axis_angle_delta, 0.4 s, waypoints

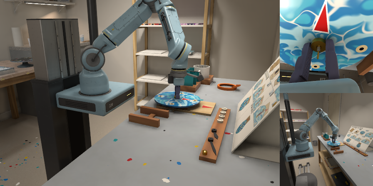R 499 -3 47, -1 0 -100, 41 -91 0, 24. Base. Camera 766 -926 364, -42 86 -30, 90 43 -1

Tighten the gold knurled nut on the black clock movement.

position: -1.1 0.1 -0.1; rotation: 0.00 0.00 -1.00 52.7; gripper: 0.0
base: 0.0 0.0 0.0
